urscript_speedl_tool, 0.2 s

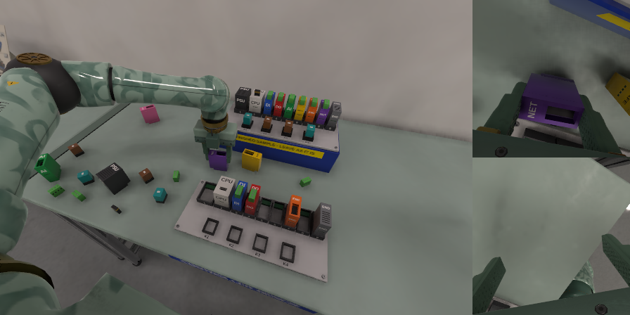R 572 230 88, 0 100 0, 40 0 -92, 110. L -55 430 409, 0 100 0, 98 0 -17, 55. Base. Head 22 47. Camera 481, 0 73 69, 100 0 0

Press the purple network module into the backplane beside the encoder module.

speedl(in_tool([0.000, 0.000, 0.000, 0.00, 0.00, 0.00]), a=5) # right
rq_move(0) # right
speedl(in_tool([-0.004, 0.003, 0.001, 0.00, -0.01, 0.00]), a=5) # left
rq_move(149) # left
set_base([0.000, 0.000, 0.00])
set_head([0.00, 0.00])
